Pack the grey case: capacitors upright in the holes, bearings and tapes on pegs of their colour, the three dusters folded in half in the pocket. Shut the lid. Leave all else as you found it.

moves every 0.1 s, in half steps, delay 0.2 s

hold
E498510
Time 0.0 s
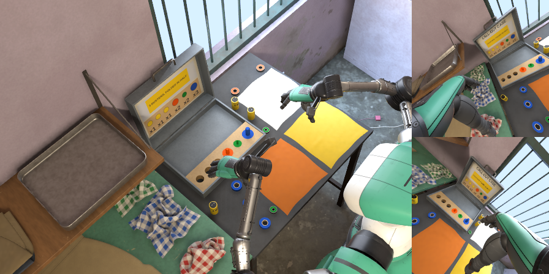C556 R548843504500600500420500560096t515488623i521606624m504606625r487607622l472604602e638837513 L489835437500600499581499441096t515512623i521394624m504394625r487393622l472396602e496821346

E494534
E489561
E486575
E487567
hold
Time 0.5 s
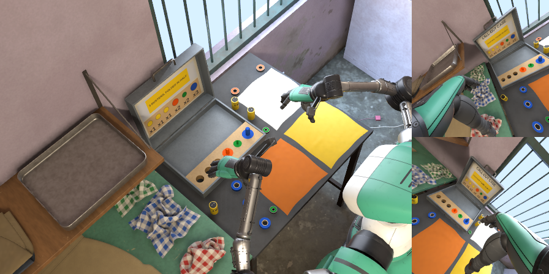C556 R548843504500600500420500560096t515488623i521606624m504606625r487607622l472604602e638837513 L489835437500600499581499441096t515512623i521394624m504394625r487393622l472396602e496821346

hold
hold
hold
hold
hold
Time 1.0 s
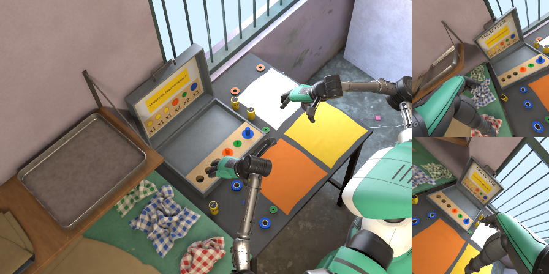C556 R548843504500600500420500560096t515488623i521606624m504606625r487607622l472604602e638837513 L489835437500600499581499441096t515512623i521394624m504394625r487393622l472396602e496821346

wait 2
Ri501500500r500495501
Rm501500500r500472499l501485506
Ri502500500m502500500r501440477l505454502
Rm502500500r502441452l507437478
Rr505466447l506453454
Rr503492468l504481457
Rr500500488l500499478
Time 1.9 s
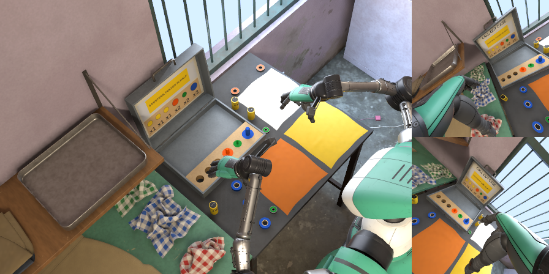C556 R548843504500600500420500560096t515488623i523605624m506606625r490542588l476546594e638837513 L489835437500600499581499441096t515512623i521394624m504394625r487393622l472396602e496821346

Rl501500496
R496506496t500504501i501493501m500496500l501501498
R488520484t500510501i501487501m500490500
R478534471500502500500t500511501i500487501m500488500l500501498
R472542466t500511500i500495500m500488500
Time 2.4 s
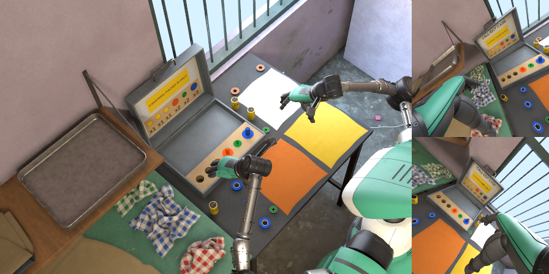C556 R547844503500600500420500560096t515490624i524601625m506604625r490540567l479539561e637837513 L489835438500600499581499441096t515512623i521394624m504394625r487393622l472396602e496821346

R468546464500502500500t500505500i500497500m500495500
R465550461500504500500i500499500m500499500
R465554458t500509501i500494500m500496500r500501498l500500499
R462558458500502500500t500502500i500501500m500499500r500501500
R462560458500502500500t500506500i500498500m500497500r500500499
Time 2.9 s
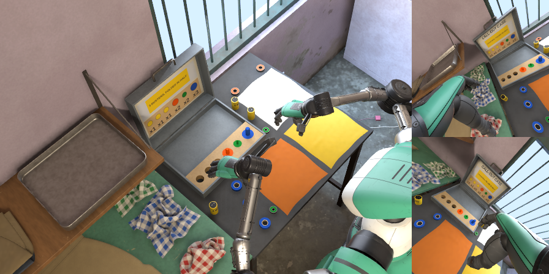C556 R539856494500600500422500562075t515502624i524591626m506592625r490540566l479539560e628842512 L489835438500600499581499441096t515512623i521394624m504394625r487393622l472396602e496821346

R460564458500504500500t500497500i500502500m500501500r500500501
R458566457t500497500l500500501
R457566456500504500500
R458566457
R457568458501504501500
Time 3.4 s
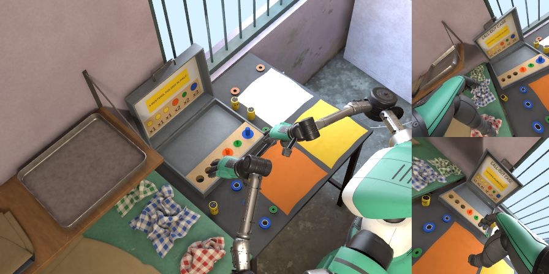C556 R528873483500600500423500564071t515504625i524590626m506590625r490540566l478539560e615850509 L489835438500600499581499441096t515512623i521394624m504394625r487393622l472396602e496821346

R457568458
R458568460
R460568461
R460566464
R462562467
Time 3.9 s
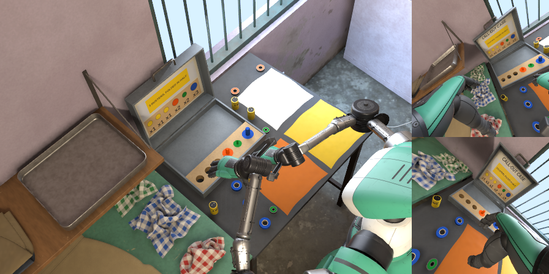C556 R516892472501600500425500566072t515503625i524590626m506591625r490540566l478539560e603857502 L489835438500600499581499441096t515512623i521394624m504394625r487393622l472396602e496821346

R462562470
R464558471
R466554474
R469550477
R471546478
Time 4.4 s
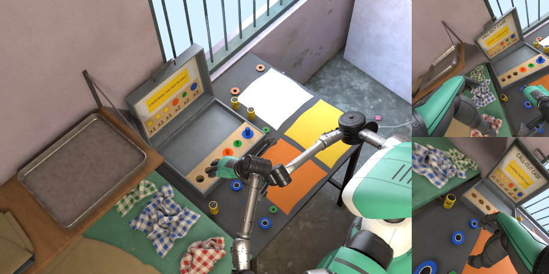C556 R505909463501600500425500566072t515503625i524590626m506591625r490540566l478539560e594864494 L489835438500600499581499441096t515512623i521394624m504394625r487393622l472396602e496821346

R478536483
R489518491
hold
hold
hold
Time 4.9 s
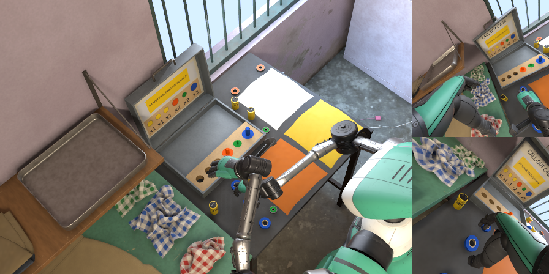C556 R499918459500600500425500566072t515503625i524590626m506591625r490540566l478539560e590866490 L489835437500600499581499441096t515512623i521394624m504394625r487393622l472396602e496821346

hold
R503510506
R503522511
R504526513e506500506
R504526507e503494506
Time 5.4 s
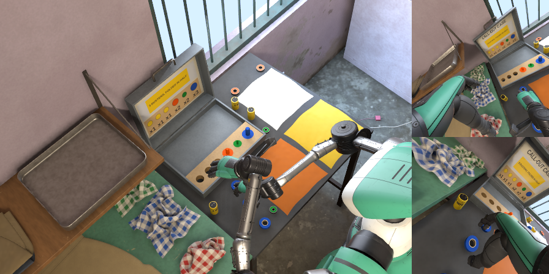C556 R500919460500600500425500566072t515503625i524590626m506591625r490540566l478539560e591867490 L489835437500600499581499441096t515512623i521394624m504394625r487393622l472396602e496821346

R501526504e500494503
R501524501e499496501 L501498499
R503516500e499498501
hold
hold
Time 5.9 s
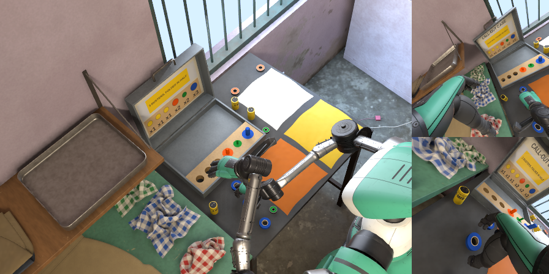C556 R500926461500600500425500566072t515503625i524590626m506591625r490540566l478539560e591866491 L489835437500600499581499441096t515512623i521394624m504394625r487393622l472396602e495821346

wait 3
R500502500
R500504500
R500506500
R500506500
R500506500
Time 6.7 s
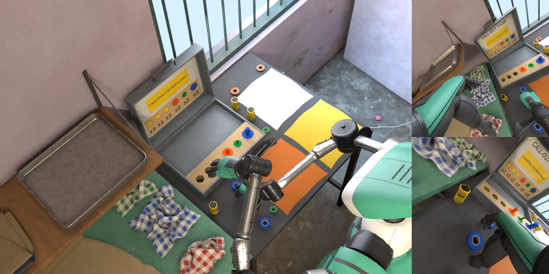C556 R500927462500600500425500566072t515503625i524590626m506591625r490540566l478539560e591866491 L489835437500600499581499441096t515512623i521394624m504394625r487393622l472396602e495821346

R500506500
R500506500
R501506499
R501506499
R500506500
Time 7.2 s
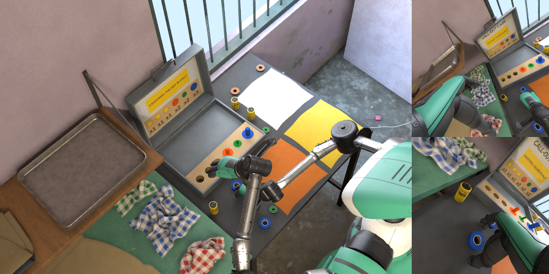C556 R500929462500600500425500566072t515503625i524590626m506591625r490540566l478539560e591867490 L489835437500600499581499441096t515512623i521394624m504394625r487393622l472396602e495821346

R500500500
hold
Rm501500500
hold
hold
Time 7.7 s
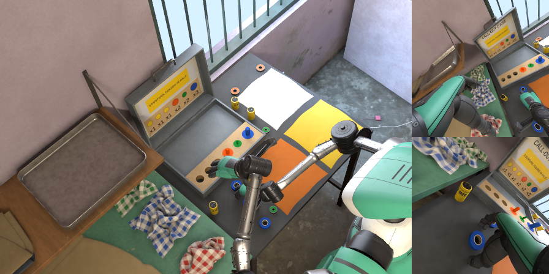C556 R500929462500600500425500566073t515503625i524590626m507590625r490540566l478539560e591867490 L489835437500600499581499441096t515512623i521394624m504394625r487393622l472396602e495821346

hold
R501498499m500499501
R501496499t500506500i500494500m500493500
Rt500511500i500489500m500488500
Rt500511500i500489500m500488500
R500498500t500510500i500489500m500488500
Rt500510500i500488500m500489500
Rt500509500i500494500m500494500
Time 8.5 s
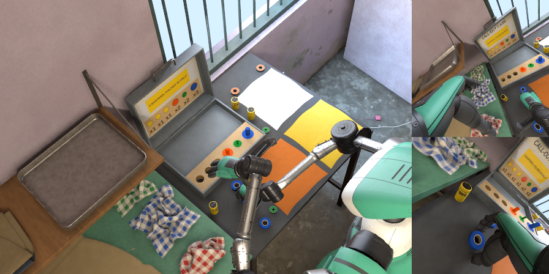C556 R500929462500600500425500566051t515513625i524580626m507578625r490540566l478539560e591866490 L489835437500600499581499441096t515512623i521394624m504394625r487393622l472396602e495821346

Rt500503500i500495500m500496500
Rt500503499i500497499m500498499r500500499l501500499
Rt501508498i499495499m500495498r500500497l501500497
Rt501514497i499493498m499494497
Rr500500497
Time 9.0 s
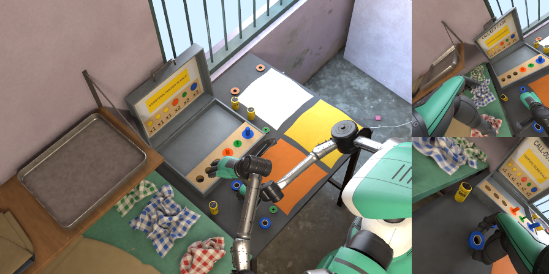C556 R500929462500600500425500566038t515518625i524571626m507571625r490540565l479539559e591866490 L489835437500600499581499441096t515512623i521394624m504394625r487393622l472396602e495821346

Rt501515497i499492498m500493498r500500497l500500497
Rm500493499
Rr500500497
Rr500500497l501501498
R500496500
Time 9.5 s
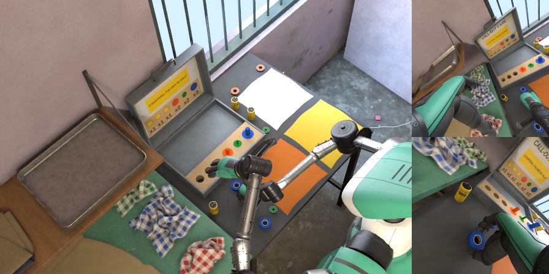C556 R500929462500600500425500566037t515519624i524571625m506570625r490540561l479539555e591866490 L489835437500600499581499441096t515512623i521394624m504394625r487393622l472396602e495821346

R500478500r500501497l500501498
R500456503
R498448507
R498450510r499501499l500501499
R500454520499502499500
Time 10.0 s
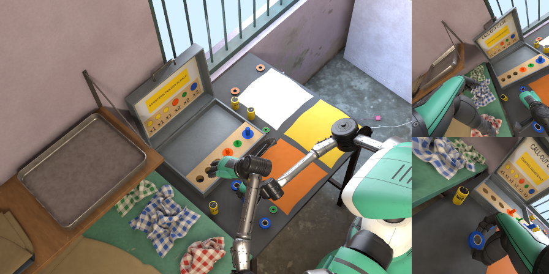C556 R500921462500600500425500566037t515519624i524571625m506570625r491541557l479541552e591863492 L489835437500600499581499441096t515512623i521394624m504394625r487393622l472396602e495821346

R501454533
R502456551500502500500t500515498r500501499l500500499
R503456564500502500500
R506458578500502500500
R506460586500502500500
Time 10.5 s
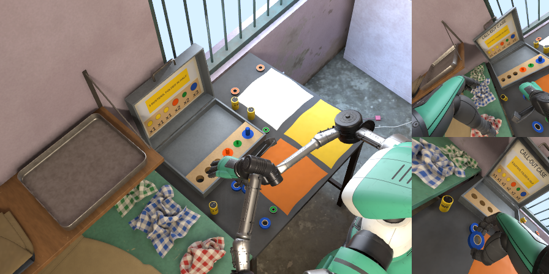C556 R501909473500600500426500567037t515519625i524571625m506570625r490542556l478542551e594857498 L489835437500600499581499441096t515512623i521394624m504394625r487393622l472396602e495821346

R506466592500502500500
R506472595500502500500
R506478592500502500500
R504484585500502500500
R503488581501504501500
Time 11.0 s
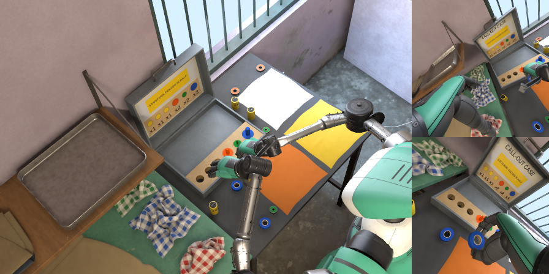C556 R502901497500600499427501568037t515519625i524571625m506570625r490542556l478541551e603851504 L489835437500600499581499441096t515512623i521394624m504394625r487393622l472396602e495821346

R502490579
R502492579500502500500
R502492576500502500500
R502494574
R500494572501502501500
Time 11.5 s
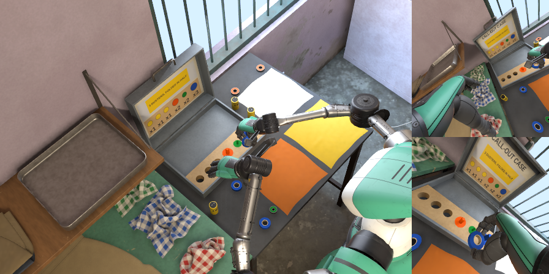C556 R503899518500600499428501570037t515519625i524571625m506570625r490542556l478541551e606849506 L489835437500600499581499441096t515512623i521394624m504394625r487393622l472396602e495821346

R499496568
R499496562501502501500
R499498557
R501498550500502500500
R501498530
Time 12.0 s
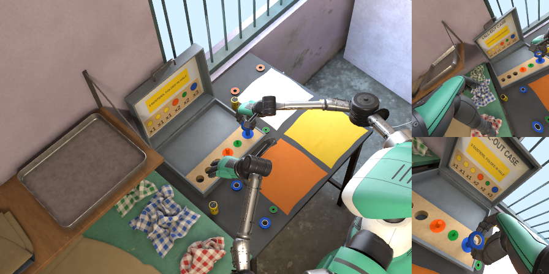C556 R503898536500600500429500571037t515519625i524571625m506570625r490542556l478541551e605848506 L489835437500600499581499441096t515512623i521394624m504394625r487393622l472396602e495821346

hold
hold
hold
R503508497
R503518494
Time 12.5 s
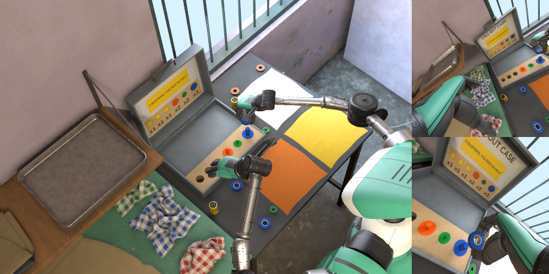C556 R503898540500600500430500571037t515519625i524571625m506570625r490542556l478541551e604847506 L489835437500600499581499441096t515512623i521394624m504394625r487393622l472396602e495821346

R504526493
R503528494
R503528497
R500526497
R500526497
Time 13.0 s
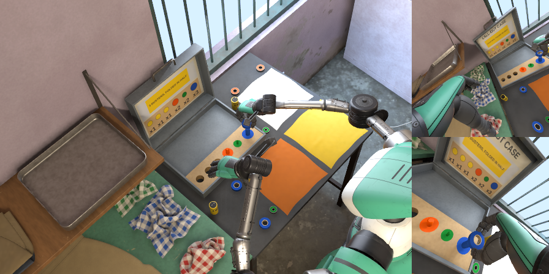C556 R504904539500600500430500571037t515519625i524571625m506570625r490542556l478541551e605850505 L489835437500600499581499441096t515512623i521394624m504394625r487393622l472396602e495821346

R501522499
R501512499
hold
hold
hold
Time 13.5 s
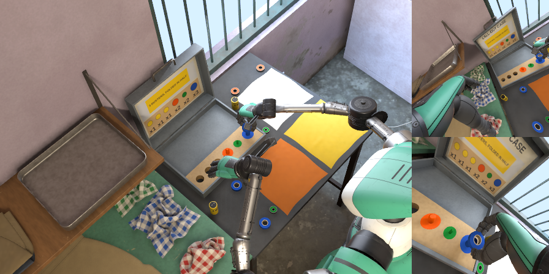C556 R504909539500600500430500571037t515519625i524571625m506570625r490542556l478541551e604852505 L489835437500600499581499441096t515512623i521394624m504394625r487393622l472396602e495821346

R501504501
R503508503
R501510501
R501510501
R500510500
R500510500
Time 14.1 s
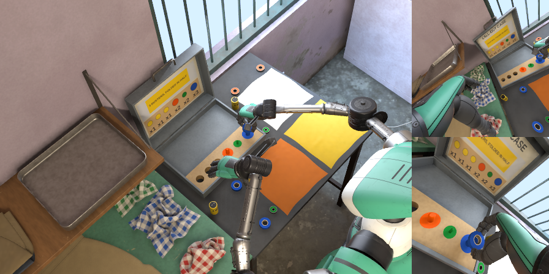C556 R504911539500600500430500571037t515519625i524571625m506570625r490542556l478541551e604852505 L489835437500600499581499441096t515512623i521394624m504394625r487393622l472396602e495821346

R500512500
R500512500
R500510500
R501510501
R501510501
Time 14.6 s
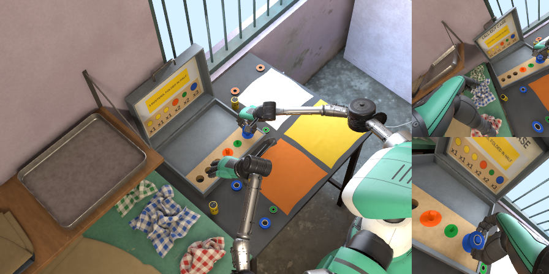C556 R504914539500600500430500571037t515519625i524571625m506570625r490542556l478541551e604854504 L489835437500600499581499441096t515512623i521394624m504394625r487393622l472396602e495821346

R500510500
R500512500
R500512500
R501510501
R501510501
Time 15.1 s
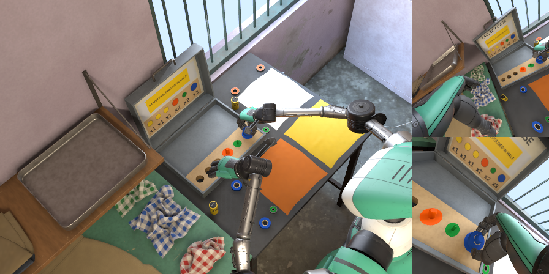C556 R504917539500600500430500571037t515519625i524571625m506570625r490542556l478541551e603855503 L489835437500600499581499441096t515512623i521394624m504394625r487393622l472396602e495821346

R501510501
R500512500
R500510500
R500510500
R500510500
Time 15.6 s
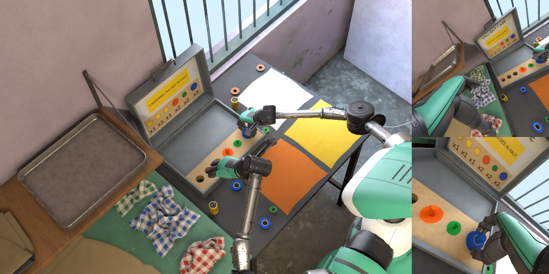C556 R504920539500600500430500571037t515519625i524571625m506570625r490542556l478541551e603856503 L489835437500600499581499441096t515512623i521394624m504394625r487393622l472396602e495821346

R500500500
R500498500
hold
hold
hold
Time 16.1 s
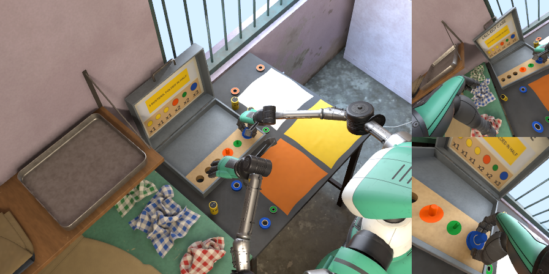C556 R504920539500600500430500571037t515519625i524571625m506569625r490542556l478541551e603856503 L489835437500600499581499441096t515512623i521394624m504394625r487393622l472396602e495821346

hold
R500500500t501513497i499494499m500494498r500501500
R500502500t500506499i500498500m500498499
Rt500499500i500501500m500501500r500499500
Rt500499500i500501500r500499500
Rt500498500i500502500m500502500
Rt500498500i500502500m500502500
Rt500496500i500505500m500506500
Rt500491500i500512500m500512500r500498503l501498503
Rt500491500i500515500m500511500r500499506l501498505
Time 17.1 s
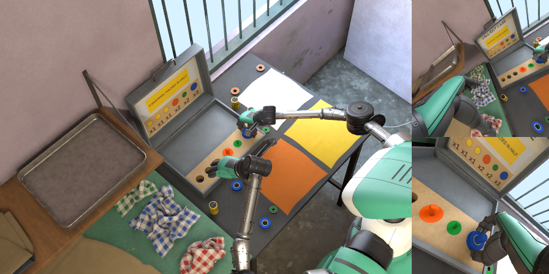C556 R504920539500600500430500571042t515516625i524573625m506572625r490542556l478541551e603856503 L489835437500600499581499441096t515512623i521394624m504394625r487393622l472396602e495821346

Rt500496500i500513500m500509500r500499505l500499504
Ri500504500m500506500l500499505
R500496500i500497500r500500502
R500474500r500500502l501500503
R500450500i500497500m501500500r500500502
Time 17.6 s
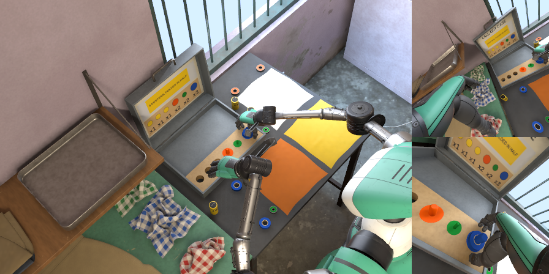C556 R504920539500600500430500571064t515509625i524589625m506585625r490540562l478539557e603856503 L489835437500600499581499441096t515512623i521394624m504394625r487393622l472396602e495821346

R501444501m500498500r500500502l500500501
R500454497i500499500r500500502l500500501
R495466483r500500502
R491478467m500499500
R485486442
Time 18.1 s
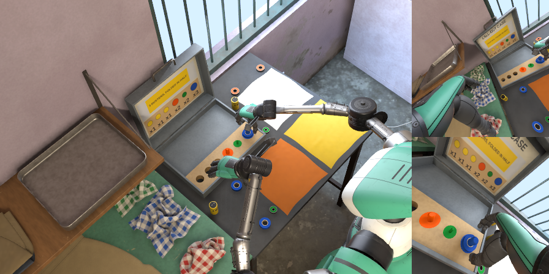C556 R504909538500600500430500571061t514509625i524585625m506585625r490540565l479539559e604851505 L489835437500600499581499441096t515512623i521394624m504394625r487393622l472396602e495821346

R479488420
R475490408
R475492402
R477498408
R480504416
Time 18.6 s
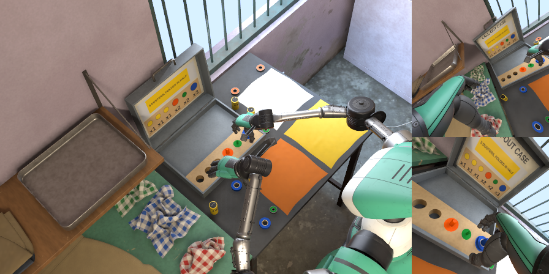C556 R498906520500600500430500571061t514509625i524584625m506585625r490540566l479539560e601851503 L489835437500600499581499441096t515512623i521394624m504394625r487393622l472396602e495821346

R483510425
R484516429
R485522430
R485528433
R488530439
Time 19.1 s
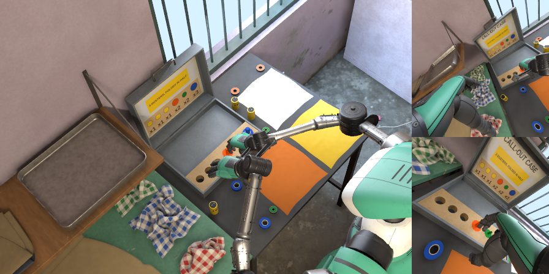C556 R493908498500600500430500571061t514509625i524584625m506585625r490540566l479539560e594854498 L489835437500600499581499441096t515512623i521394624m504394625r487393622l472396602e495821346

R490532443
R491532450
R492526457
R495516474
hold
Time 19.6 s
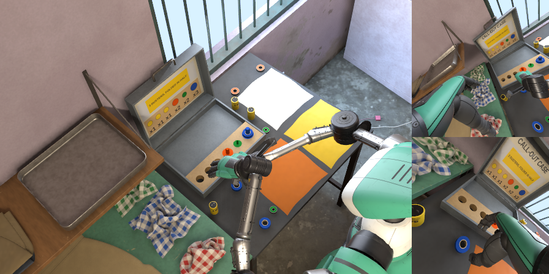C556 R490916483500600500430500571061t514509625i524584625m506585625r490540566l479539560e588858492 L489835437500600499581499441096t515512623i521394624m504394625r487393622l472396602e495821346

R501500499
hold
R500500500
R500508500
R501516501
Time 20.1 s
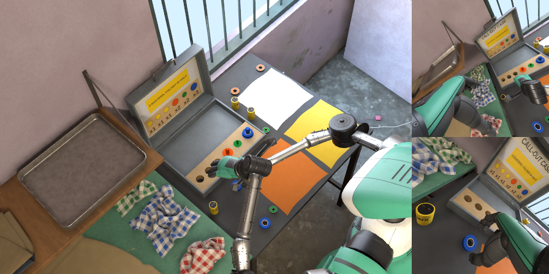C556 R490918481500600500430500571061t514509625i524584625m506585625r490540566l479539560e587858492 L489835437500600499581499441096t515512623i521394624m504394625r487393622l472396602e495821346

R501520501
R501518501
R500510500
hold
R500500500
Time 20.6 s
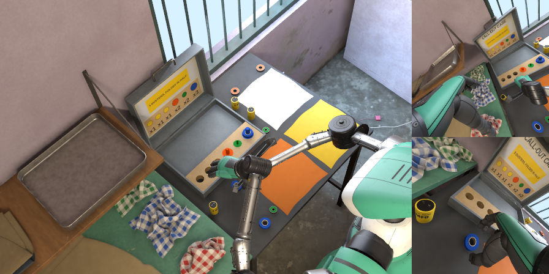C556 R490922481500600500430500571061t514509625i524584625m506585625r490540566l479539560e587860491 L489835437500600499581499441096t515512623i521394624m504394625r487393622l472396602e495821346

hold
hold
R500504500
R500508500
R501510499
R501508499
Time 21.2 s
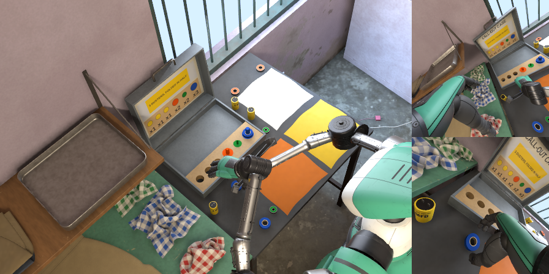C556 R490923481500600500430500571061t514509625i524584625m506585625r490540566l479539560e587860491 L489835437500600499581499441096t515512623i521394624m504394625r487393622l472396602e495821346

R500508500
R500510500
R500510500
R500510500
R500508500
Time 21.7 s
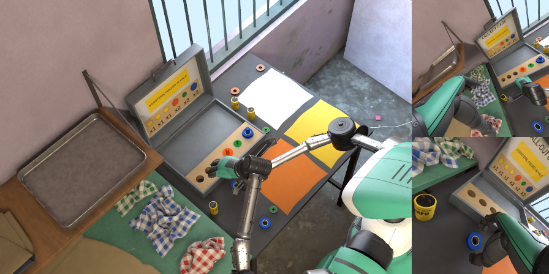C556 R490926481500600500430500571061t514509625i524584625m506585625r490540566l479539560e587861490 L489835437500600499581499441096t515512623i521394624m504394625r487393622l472396602e495821346

R501508499
R500510500
R500510500
R500500500
hold
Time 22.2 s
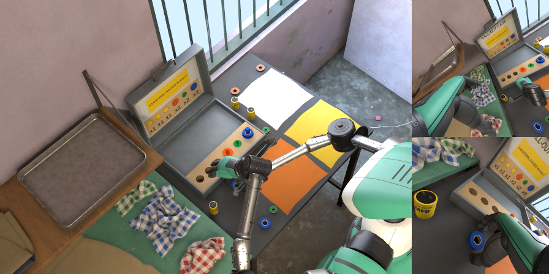C556 R490928481500600500430500571060t514509625i524584625m506583625r490540566l479539560e587862489 L489835437500600499581499441096t515512623i521394624m504394625r487393622l472396602e496821346

Rm500502500
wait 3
Rm500501500
R503500500t501505500i500494500m500494500
Rt501511500i500488500m500489500
R501502499500498500500t500511500i500488500m500488500
R501502499t500511500i500495500m500495500
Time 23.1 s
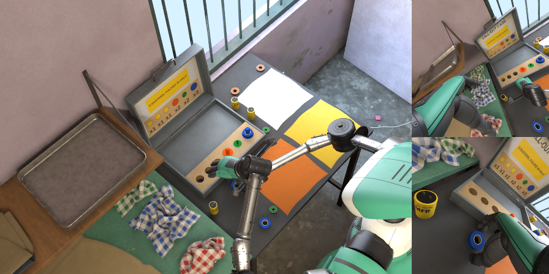C556 R490928481500600500430500571055t515511625i524581625m506581625r490540566l479539560e587862490 L489835437500600499581499441096t515512623i521394624m504394625r487393622l472396602e495821346

Rt500503500i500495500m500495500
R500502500i500498499m500499499
Rt501506498i499495499m500495499r500500498l500500498
R500502500t501514497i499494499m500495498r500500497l501500497
hold
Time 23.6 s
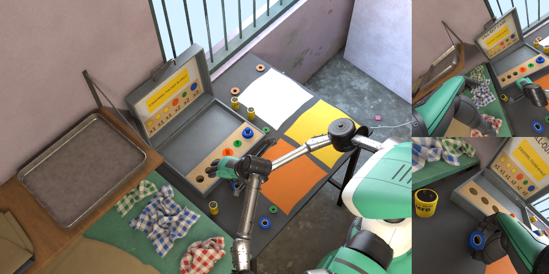C556 R490929481500600500429500571039t515518625i524572625m506572625r490540565l479539559e587862490 L489835437500600499581499441096t515512623i521394624m504394625r487393622l472396602e495821346

Rt501515498i499492499m500493499r500500497l501501497
Rr500500497
Rt501514497l500500498
Rr500500497l500500498
hold
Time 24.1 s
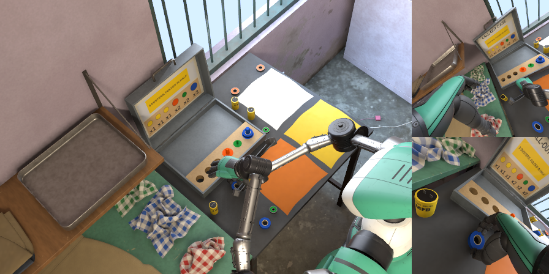C556 R490929481500600500429500571037t515520624i523572625m506571625r491540560l479540555e587862490 L489835437500600499581499441096t515512623i521394624m504394625r487393622l472396602e495821346

R500498500m500494498r500501497l500501498
R503480500
R506460500
R506450503r499501499l500501498
R506452506
R504456516
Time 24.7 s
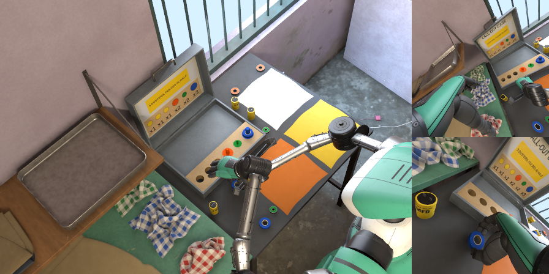C556 R491923481500600500429500571037t515520624i523572625m506571625r491541557l479541552e588859492 L489835437500600499581499441096t515512623i521394624m504394625r487393622l472396602e495821346

R505460528r500501499
R509464544
R513464560
R515466570
R517470578
